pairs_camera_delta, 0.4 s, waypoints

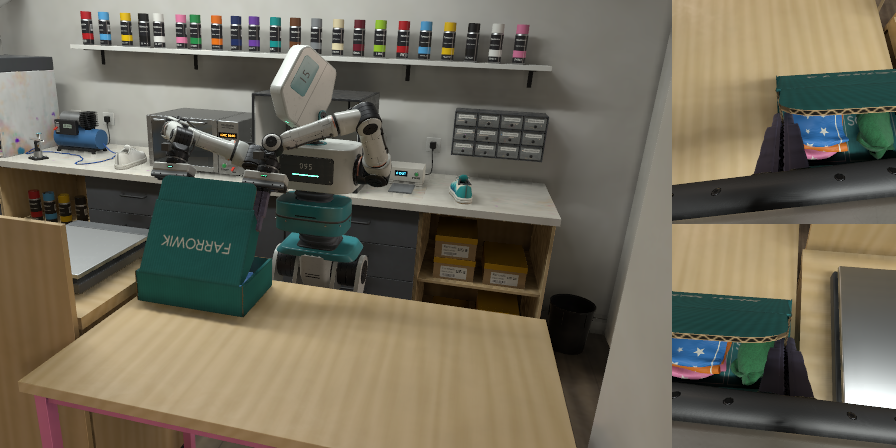R -531 -26 1667, -16 96 -21, -95 -10 30, 2. L -235 8 1598, -16 96 -22, -98 -13 14, 2. Base. Camera 747, 4 -95 -32

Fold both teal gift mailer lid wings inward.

R: position x=+1 y=+6 z=+8 rotation rx=-2.5 ry=-0.2 rz=+0.4 grip=+2 | L: position x=+1 y=+5 z=+9 rotation rx=-2.5 ry=-0.2 rz=+0.5 grip=+2 | base forward=+0 left=+0 turn_left=+0.0
